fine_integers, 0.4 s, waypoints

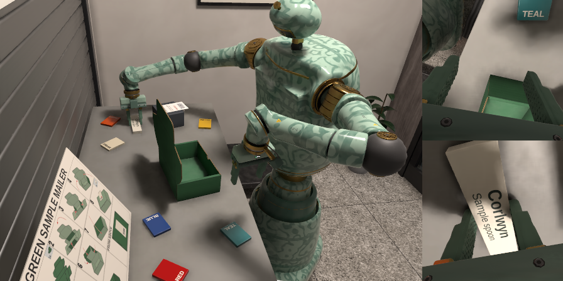R 563 -458 14, 1 21 -98, -99 11 1, 38. L 378 232 164, -1 -17 -99, 100 0 -1, 75. Base. Camera 820 909 790, -36 -77 -53, -92 40 5
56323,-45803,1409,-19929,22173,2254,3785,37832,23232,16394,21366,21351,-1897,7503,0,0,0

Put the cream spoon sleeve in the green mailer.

56023,-44897,3808,-19949,22197,2246,2789,37837,23226,16364,21498,21305,-1895,7503,32,20,1
